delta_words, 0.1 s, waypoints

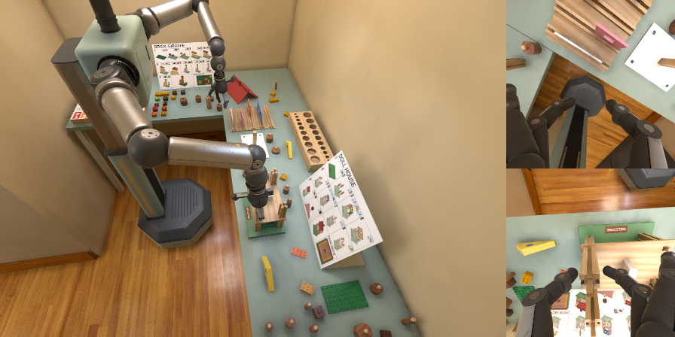R 41 840 472, 8 100 2, -18 -1 98, 37, tips 0 -29 145, 23 100 132, 0 26 147, -23 100 131. L -161 838 1161, 1 100 0, 59 0 -81, 45, tips 0 32 145, 23 -103 129, 0 -31 147, -23 -102 129. Base. Camera 1035, 2 78 63, 100 -2 0

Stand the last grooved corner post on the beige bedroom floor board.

R left 2 up 26 away 2 tipaway 1 cw 1 close 1t500500500i500503498m500501500r500501499 L left 1 down 1 away 2 open 1i500501500m500500500r500500500 B500500500
